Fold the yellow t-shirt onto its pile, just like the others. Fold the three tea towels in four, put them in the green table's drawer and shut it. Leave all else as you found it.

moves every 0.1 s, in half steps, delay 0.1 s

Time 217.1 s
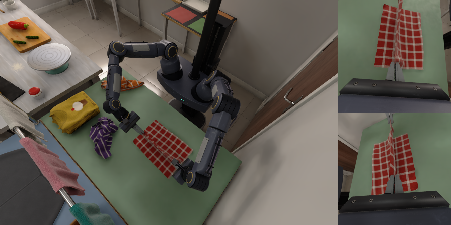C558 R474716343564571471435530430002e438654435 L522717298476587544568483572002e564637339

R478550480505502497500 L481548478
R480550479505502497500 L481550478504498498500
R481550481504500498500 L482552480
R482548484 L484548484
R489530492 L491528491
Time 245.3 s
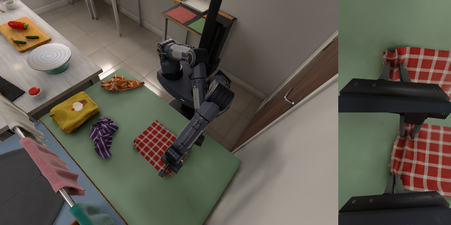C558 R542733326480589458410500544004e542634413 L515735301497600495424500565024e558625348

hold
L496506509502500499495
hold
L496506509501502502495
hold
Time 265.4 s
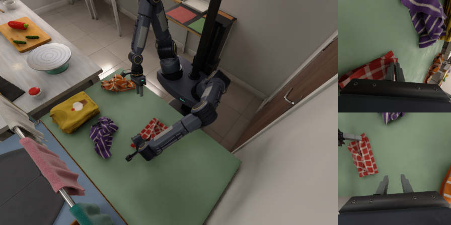C558 R466709408507591458440537571034e482593476 L464731338463579550452438563002e547647341

hold
hold
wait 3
L499490498488498491500
L500482496476494481500
L500474496470494478500
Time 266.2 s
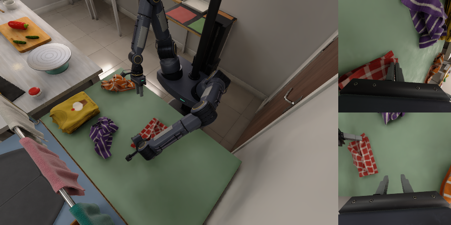C558 R466709408507591458440537571034e482593476 L464730338466582545449443565002e545643344

L501476493470494478500
L501478493471494477500
L501480493471494477500
L500484496470492478500
L497490499470492478500
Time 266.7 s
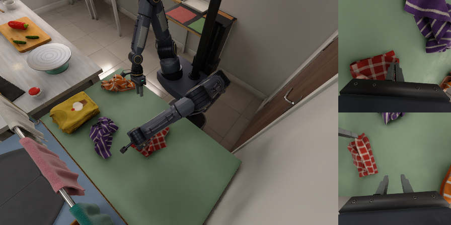C558 R466709408507591458440537571034e482593476 L464725336482596521437473573002e536632356

L494496501470490478500
L494498501470490478500
L495500503471490477500
L495498503470492478500
L496500502471492479500
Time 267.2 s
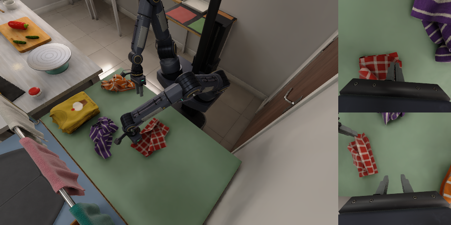C558 R466709408507591458440537571034e482593476 L462724336502600495428505570002e524631370

L495502503471492479500
L494508506470494478500
L492516507471498477500
L493522508471502475500
L493524508471504477500
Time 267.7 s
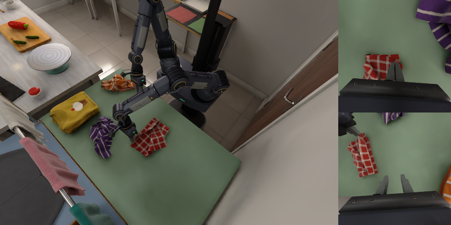C558 R466709408507591458440537571034e482593476 L460726337521593470430536561002e512640383

L491524509471504477500
L491522509472502479500
L495516507481502485500
L499504503
hold
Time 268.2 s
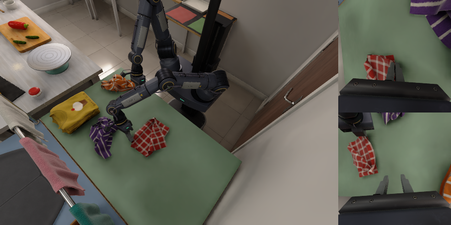C558 R466709408507591458440537571034e482593476 L457732339535580451439559553002e505652391

hold
hold
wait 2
L501498502500500500510
L499498503500500500514
L499498503
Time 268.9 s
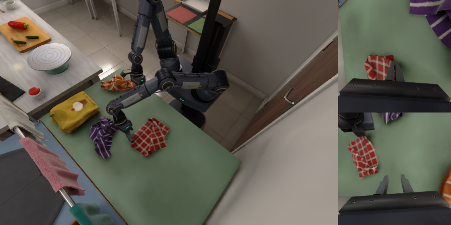C558 R466709408507591458440537571034e482593476 L457732339535580451439559553002e505652391

L498496505499500498521
L492484515495498496500
L487472523489498492508
L499462519480496488500
L518460508473494483500
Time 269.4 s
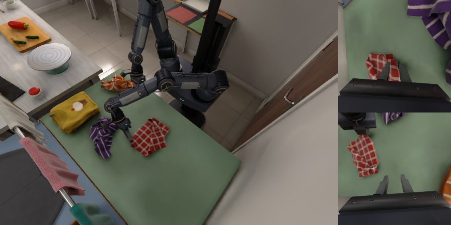C558 R466709408507591458440537571034e482593476 L455728342538576448441564549025e503656395

L532458501471492479500
L539458497471490479503
L551468493483488489500
L565478490496486500500
L579488487507486510500e530408479
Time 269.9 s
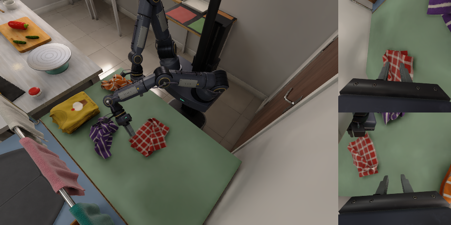C558 R466709408507591458440537571034e482593476 L464719342553558438447580530028e503652400

L587496485515484515500e542402468
L592498484518484517500
L592498484518482517503
L590498485518482516500
L587500485518482516504
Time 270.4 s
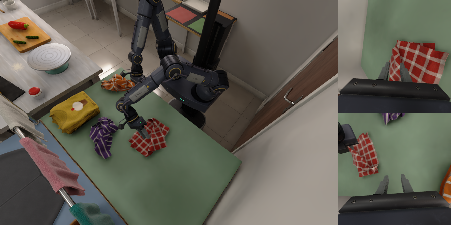C558 R466709408507591458440537571034e482593476 L486718338552572454433568531028e515629392

L585506486516484516500
L584514487515484515500
L577530490510488510500
L568542491506490506500
L543532495
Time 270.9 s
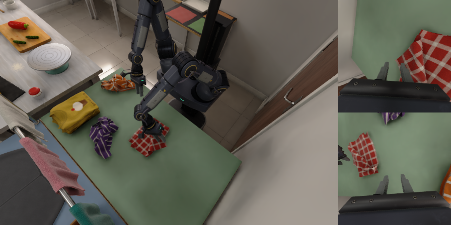C558 R466709408507591458440537571034e482593476 L507723335547583469422555529032e526619384

L517512498
hold
L501498502
L501500502503500501500
L501504502509498513500
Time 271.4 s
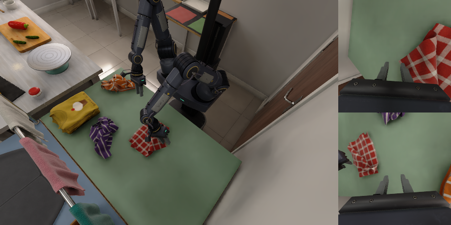C558 R466709408507591458440537571034e482593476 L510726334547583471421555528032e526620383

L502510499516498525500
L502510499519498531500
L502512499520498532500
L500510500520496532500
L500510500520496532500
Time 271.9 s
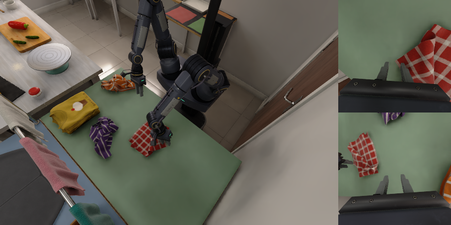C558 R466709408507591458440537571034e482593476 L510729334525596486410529533032e538614373

L498508501520498532500
L498508501520498532500
L500510500518498529500
L500514500513498525500
L501522502508498514500
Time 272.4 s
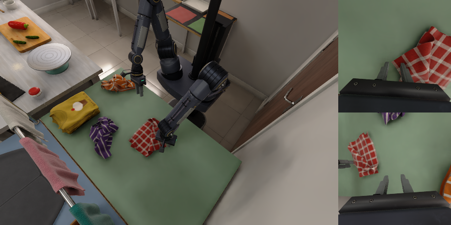C558 R466709408507591458440537571034e482593476 L510732334500600501406499533032e552614362

L501524502
L501518502
hold
hold
L501502502500500500493
hold
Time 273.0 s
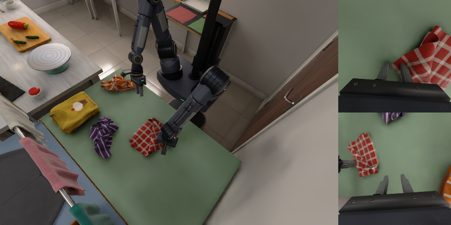C558 R466709408507591458440537571034e482593476 L509735334497600503406497533032e552616360

hold
hold
L503500501500500500494
hold
hold
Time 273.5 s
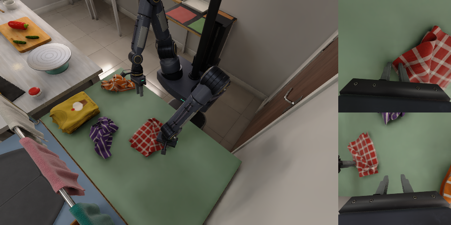C558 R466709408507591458440537571034e482593476 L509735334497600503406496533019e552616360

hold
L503502501499500498494
hold
L503502501500500500497
hold
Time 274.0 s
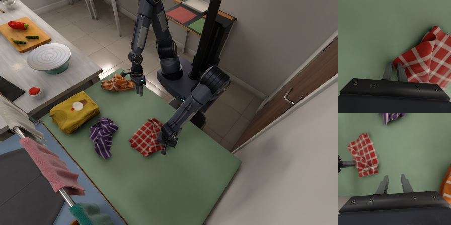C558 R466709408507591458440537571034e482593476 L509735334497600502406496533011e552616360

L503502501500500500497
hold
hold
hold
L503502501501500497495
hold
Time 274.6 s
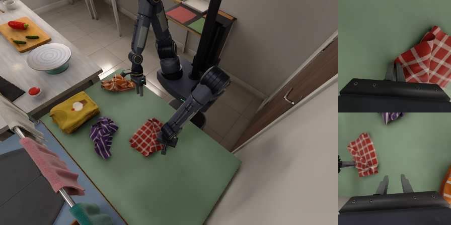C558 R466709408507591458440537571034e482593476 L509735334497600503406496533002e552616360

hold
hold
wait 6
L496480502498498492500
L490458503496498484500
L484444504493498479500
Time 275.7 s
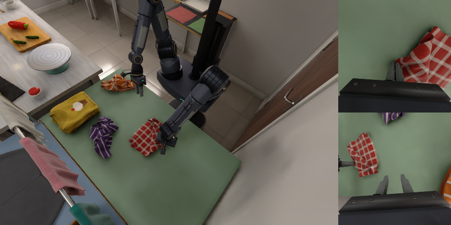C558 R466709408507591458440537571034e482593476 L508731334503600502405502532001e550614363

L482444505493498479500
L478450505493498479500
L472454506495498478500
L467458506495498478500
L465460507496500480500
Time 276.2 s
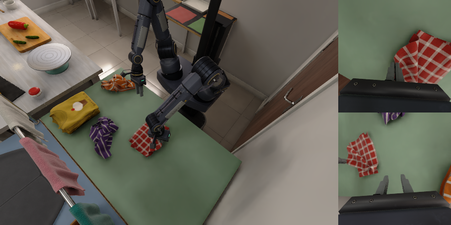C558 R466709408507591458440537571034e482593476 L502719335522598497407522530001e541614371

L464464508496500480500
L459470509496498480500
L456478510496498480500
L453484510496496480500
L453488510496496480500
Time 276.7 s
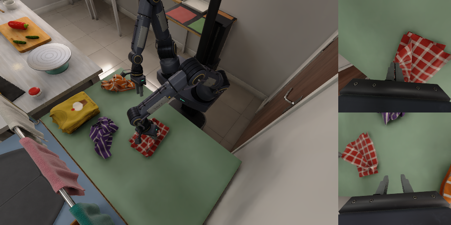C558 R466709408507591458440537571034e482593476 L490712337539592494412539527001e528622375

L451492511494498481500
L451498511494498481500
L451504511495498482500
L453514510497496486500
L454520507496496488500
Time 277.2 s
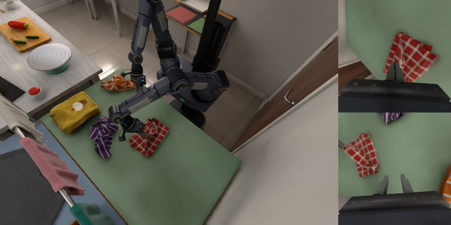C558 R466709408507591458440537571034e482593476 L477712339554584492419554523001e513642378

L458522507495498491500
L470518507496500493500
L487508505
L498502501
hold
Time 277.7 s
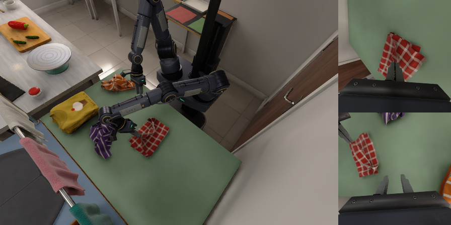C558 R466709408507591458440537571034e482593476 L470716341558581491422559521001e507661379

hold
hold
hold
L504498500
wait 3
L491502500492508507500
L478508498483518514500
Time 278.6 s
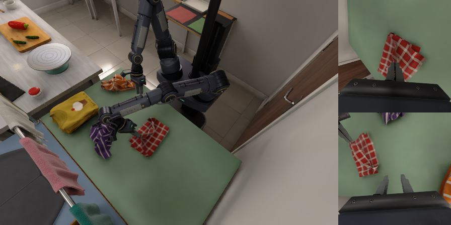C558 R466709408507591458440537571034e482593476 L469716340557581488421558522001e507659379

L471510497478524519500
L470512498481526519500
L470512498484524516500
L473516501483522511500
L478522505487516505500
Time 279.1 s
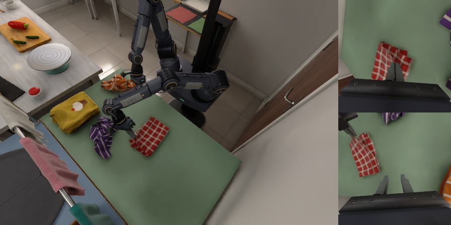C558 R466709408507591458440537571034e482593476 L461720340541584464419551529001e507647388

L482528510491512500500
L486532508492510498500
L491532505494508497500
L497536504
L501534502
